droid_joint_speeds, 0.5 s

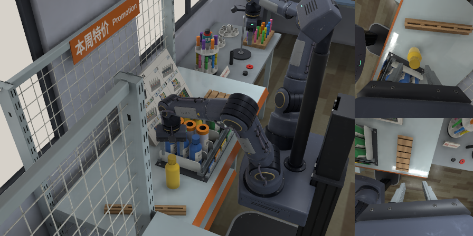R joints 44 0 18 80 -18 91 -43, 336 -461 342, 0 0 -100, 26 -97 0, 45. L joints 19 13 25 106 -27 66 132, 406 248 195, 0 -1 -100, 91 41 0, 58. Torso joints 541. Base. Camera -112 1234 1278, 35 -69 -64, -90 -43 -2

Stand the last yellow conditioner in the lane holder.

[0.00, 0.00, 0.00, 0.00, 0.00, 0.00, 0.00, 0.59, 0.00, 0.07, -0.03, 0.05, -0.06, -0.11, 0.05, 0.47, 0.000, 0.000, 0.000, 0.000]
